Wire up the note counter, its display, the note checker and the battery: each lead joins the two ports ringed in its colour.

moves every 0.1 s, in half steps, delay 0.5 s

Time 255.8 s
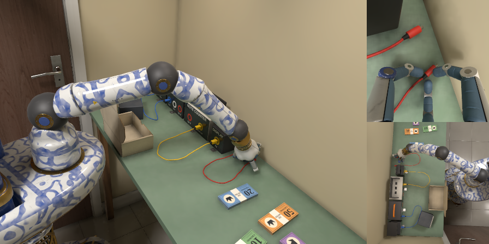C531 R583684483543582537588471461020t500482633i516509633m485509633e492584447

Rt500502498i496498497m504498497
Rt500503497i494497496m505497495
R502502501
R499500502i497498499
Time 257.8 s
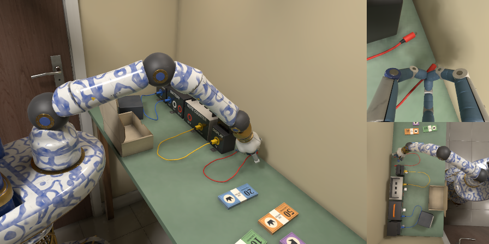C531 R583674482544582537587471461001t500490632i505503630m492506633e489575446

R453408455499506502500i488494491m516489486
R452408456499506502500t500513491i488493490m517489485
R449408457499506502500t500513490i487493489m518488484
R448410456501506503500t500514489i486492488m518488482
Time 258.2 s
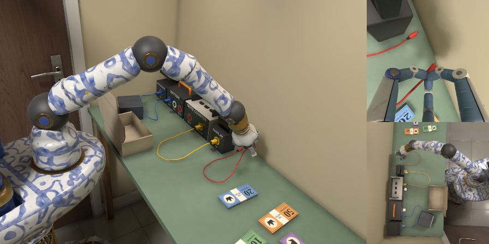C531 R577661476545582536586471458001t500490633i505503630m492506633e482563443

R446410458501506503500
R443412460499506502500
R440414460499506502500
R439414462499506502500
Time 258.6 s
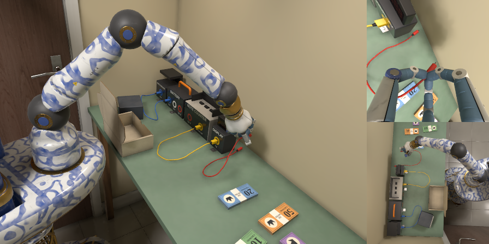C531 R565640466547582534584471454000t500490633i505503630m493506634e465544440

R436416463499508502500
R433418463500508500500
R433418463500506500500
R436420463499506502500
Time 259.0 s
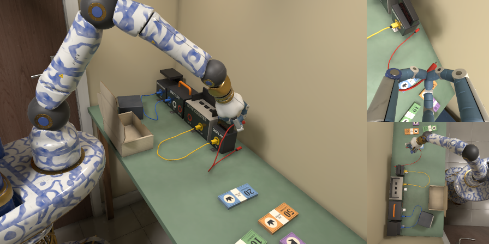C531 R554621457548582532582471450000t500490633i505503630m493506634e448533438

R438424467499506502500
R446434469501506503500
R454444475501504503500
R470460483499502502500
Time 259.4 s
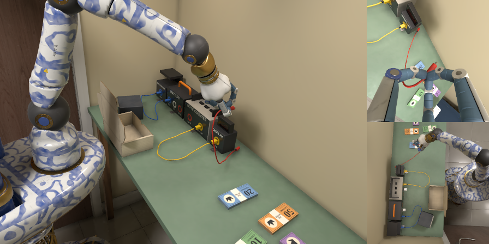C531 R542606451550581530579471446000t500490633i505503630m493506634e434528437

R487480491
Rt500513491i488493490m517488485
Rt500510493i491495493m514490488
hold
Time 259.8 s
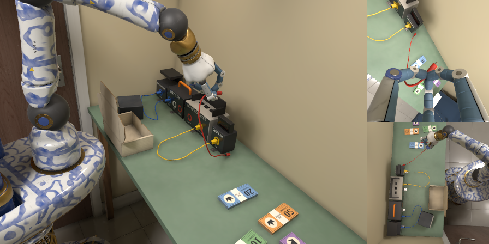C531 R529591444551581528577471443000t500490633i505503630m493506634e417526435

Rt500511492
hold
hold
hold
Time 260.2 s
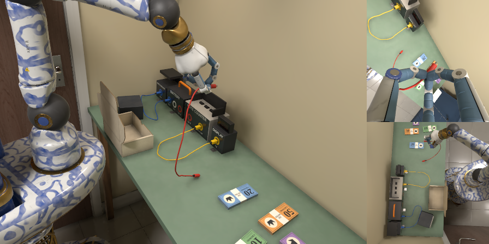C531 R525586441551582527577471443000t500490633i505503630m493506634e413525434

hold
hold
hold
hold
